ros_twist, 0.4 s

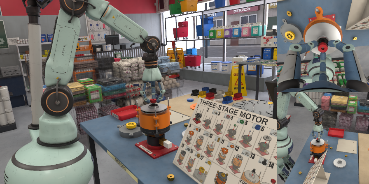R 376 -86 1047, 0 1 -100, -61 -79 -1, 34, tips 0 -25 147, 22 12 147, -22 13 147. Base. Camera -186 -898 1327, 50 83 -24, 85 -53 -8

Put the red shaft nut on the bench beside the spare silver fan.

twist: {linear: {x: 0.000, y: 0.000, z: 0.000}, angular: {x: 0.00, y: 0.01, z: -1.32}}
gripper: {position: 0.010}
thumb: {thumb_x: 0.000, thumb_y: 0.017, thumb_z: 0.000}
index: {index_x: -0.018, index_y: -0.009, index_z: 0.000}
middle: {middle_x: 0.015, middle_y: -0.010, middle_z: 0.000}
cmd_vel: {linear: {x: 0.000, y: 0.000}, angular: {z: 0.000}}
